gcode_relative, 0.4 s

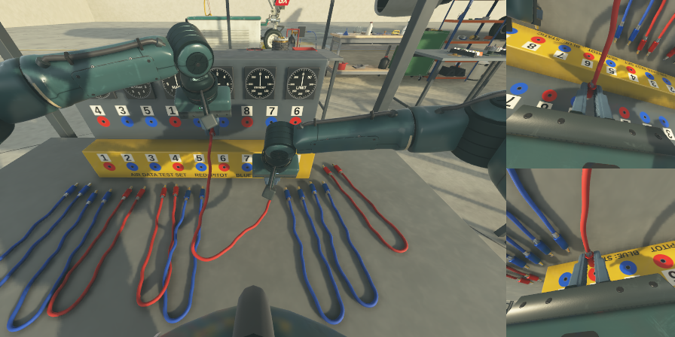R 528 -53 57, 42 0 -91, 1 100 0, 14. L 562 107 204, 42 2 -91, -7 100 -1, 14. Base. Head 0 40. Camera 115 0 443, 77 0 -64, 0 -100 0

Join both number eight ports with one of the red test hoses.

T1 G91 G1 X0.0 Y0.0 Z0.0 A0.0 B0.0 C0.0 S0.0
T2 G91 G1 X26.2 Y19.3 Z18.6 A0.0 B0.1 C-3.9 S0.0
